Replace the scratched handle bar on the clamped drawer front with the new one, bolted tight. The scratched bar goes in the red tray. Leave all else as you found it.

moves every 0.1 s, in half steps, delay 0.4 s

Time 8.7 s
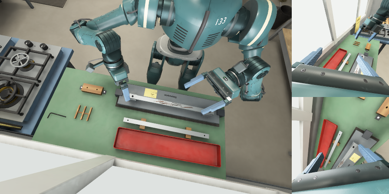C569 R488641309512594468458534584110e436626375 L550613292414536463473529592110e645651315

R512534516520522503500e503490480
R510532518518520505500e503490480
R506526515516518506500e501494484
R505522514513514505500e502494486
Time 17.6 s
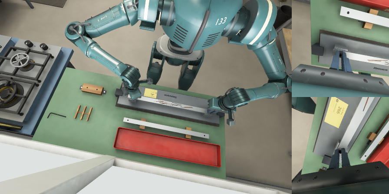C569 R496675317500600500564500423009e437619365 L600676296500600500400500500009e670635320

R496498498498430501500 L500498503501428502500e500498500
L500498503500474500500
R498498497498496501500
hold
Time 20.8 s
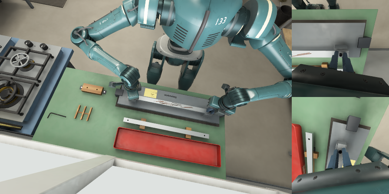C569 R495675317500600500489500599009e439627367 L601676297500600500583500445009e673619315

R498500501500382500500 L498498501501380502500
R498500501500380500500 L498498501501380502500
R500500503500380500500 L498498501500380500500
R500500503500380500500 L498498501500380500500e498506501
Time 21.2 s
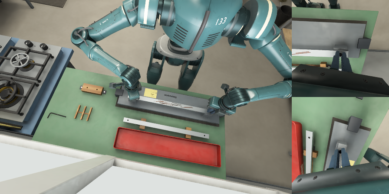C569 R495674317500600500450500586009e439626366 L600676297500600500598500483009e673620315

R497500502500380500500 L498498501501380502500
R497500502500380500500 L500498500501380502500
R497500502501380502500 L501498502501380502500
R497500502501380502500 L501498502500380500500
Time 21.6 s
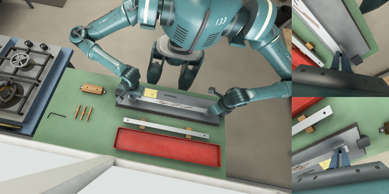C569 R496674317500600499401500515009e438624366 L600676297500600500575500566009e673623316

R497500502501382502500 L501498502500380500500
R496500501501380502500e495484496 L500498503500378500500
R496498501501380502500 L500498503501380502500
R496498501500380500500 L500498503501382502500
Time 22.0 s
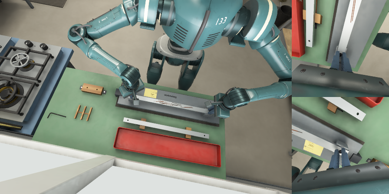C569 R496674317500600499426500433009e438622366 L600676297500600500496500600009e673625317

R496498501500380500500 L500498503503380500500e497508502
R496498501498380501500 L500498503503380500500
R494498499498382501500 L500498503501380502500
R496498498498380501500 L500498503501380502500
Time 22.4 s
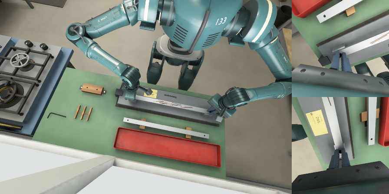C569 R496674317500600500506500400009e437620365 L600676296500600499419500559009e672629318

R496498498498380501500 L500498503501380502500
R496498498498382501500 L500498503501382502500
R496498498498390501500 L500498503501390502500
R496498498498430501500 L500498503501430502500
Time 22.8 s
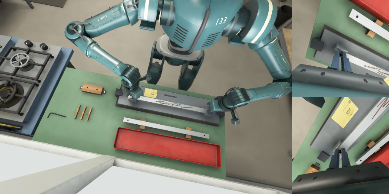C569 R496674317501600500582499442009e437618365 L600676296500600499403500474009e672631319

R498498497498474501500 L500498503503474500500
hold
L500498503500500500500
hold
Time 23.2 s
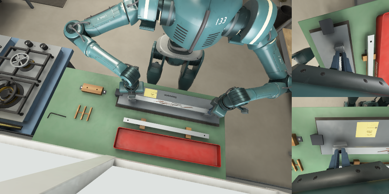C569 R495674317501600500598499520009e437617365 L600676297500600499453499412009e671635320

hold
R498498497498550501510 L497498502502552499510
R499498498498600501506 L497498502502602499506
R500500500500620500500e500502500 L500500500499620498500
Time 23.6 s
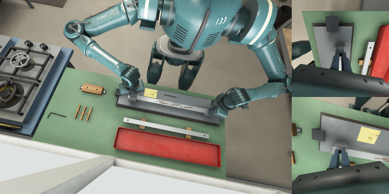C569 R495674317500600500597500526009e437617365 L600676297500600499458499409009e671635320

R500502500500620500500 L503502500499618498500
R500500500500620500500 L500500500500618500500
R498500501500620500500 L500500500500620500500
R500500500500620500500 L500500500500620500500
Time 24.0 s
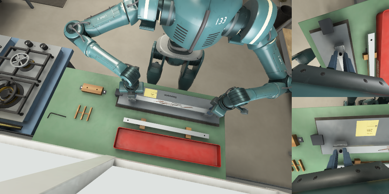C569 R495674317500600499598500479015e437618365 L600676297500600500421500439015e671633319

R500502500500620500500 L500500500499620498500
R500502500500620500500 L500500500499620498500
R500502500500620500500 L500500500500620500500e505480494
R500500500500620500500e500500500 L500500500500620500500
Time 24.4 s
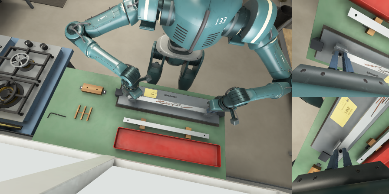C569 R495674317500600500545500411015e437620365 L600676297500600500403500523015e672629318

R500500500500620500500 L500500500500620500500
R500500500498620501500 L500500500500620500500
R500500500498620501500 L500500500500618500500
R500500500500620500500 L499500498499620498500
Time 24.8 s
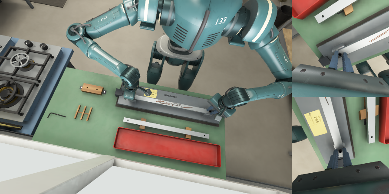C569 R495675317500600500459500409015e438621365 L600676297500600500456500590015e673625317

R500500500500620500500 L500500500499622498500
R500500500500620500500 L500500500500620500500
R500500500500620500500 L500500500500618500500
R500500500500620500500 L500500500500620500500
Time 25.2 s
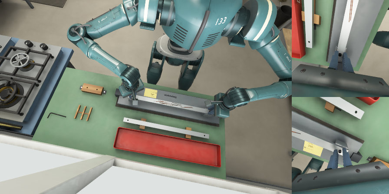C569 R495674317500600500403500475015e438623366 L600676297500600500542500591015e673623316

R500500500500618500500 L500500500499620498500
R500500500500620500500 L500500500499620498500
R500500500500612500485e503506500 L500500500500612500486e501484494
R500500500500570500500 L500500500500570500500
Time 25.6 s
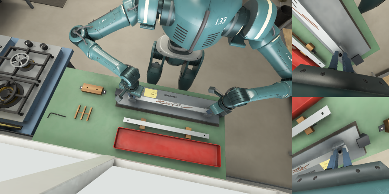C569 R495675317500600500420500560015e439626367 L600676297500600500597500524015e673621316

R501500502500516500500 L497498502500516500500
R500500500500454500500 L497498502500454500500
R500500500500406500500 L498498501501406502500
R501500502500386500500 L497498500501384502500
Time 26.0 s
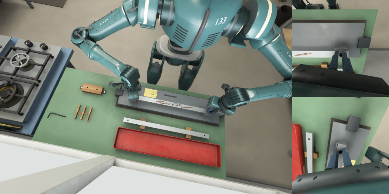C569 R495674317500600499490501599010e439627367 L601676297500600500583500444010e674618315

R500500503500380500500 L498498501501380502500
R500500503500380500500 L498498501498380501500
R500500503501380502500 L498498501498380501500
R500500503501380502500 L498498501501382502500
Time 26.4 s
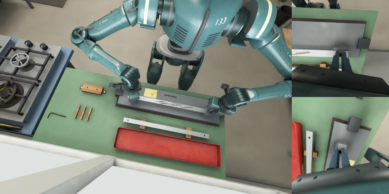C569 R495674317500600499450501586009e439626367 L600676297500600500599500483009e673620315

R498500504501380502500e496484498 L500498500501380502500
R498500504500380500500 L500498500501380502500
R497500502500380500500 L501498502501380502500
R497500502501382502500 L501498502500380500500
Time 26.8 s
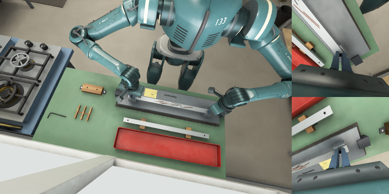C569 R496674317500600499401500515009e438624366 L600676297500600500575500566009e673623316

R495500503501380502500 L501498502500380500500
R494500502501380502500 L500498503500380500500e498508501
R494500502501380502500 L500498503503380500500
R496500501500380503500 L500498503503380500500
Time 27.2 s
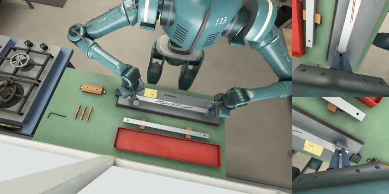C569 R496674317501600499426500433009e438622366 L600676297499600500496500600009e673625317

R496500501500382503500 L500498503501382502500
R494500499501382502500 L500498503501380502500
R494500499500380500500e496482498 L500498503503380500500
R494500499498380501500 L500498503503380500500
